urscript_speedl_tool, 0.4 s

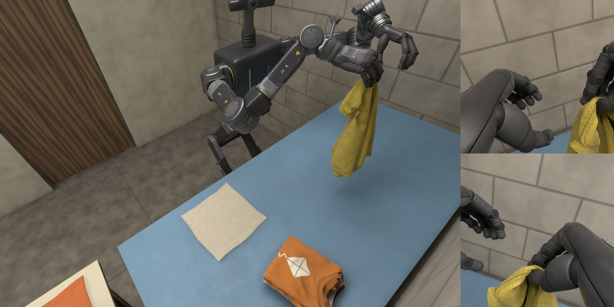R 396 390 701, 62 79 2, 55 -42 -72, 0, tips 14 36 126, 20 50 125, 4 50 125, -13 47 122, -28 49 109. L 466 385 750, -17 78 -60, -56 42 72, 47, tips 15 -16 125, 21 -78 126, 4 -78 125, -13 -78 121, -28 -80 110. Base. Camera 1712, -6 69 72, 100 9 0

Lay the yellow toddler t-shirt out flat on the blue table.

speedl(in_tool([0.000, 0.000, 0.000, 0.00, 0.00, 0.00]), a=5) # right
rq_move(255) # right
set_thumb([0.000, 0.000, 0.000]) # right
set_index([0.000, 0.000, 0.000]) # right
set_middle([0.000, 0.000, 0.000]) # right
set_ring([0.000, 0.000, 0.000]) # right
set_little([0.000, 0.000, 0.000]) # right
speedl(in_tool([-0.008, 0.003, -0.006, -0.01, 0.02, -0.02]), a=5) # left
rq_move(130) # left
set_thumb([0.000, 0.000, 0.000]) # left
set_index([0.000, 0.000, 0.000]) # left
set_middle([0.000, 0.000, 0.000]) # left
set_ring([0.000, 0.000, 0.000]) # left
set_little([0.000, 0.000, 0.000]) # left
set_base([0.000, 0.000, 0.000])
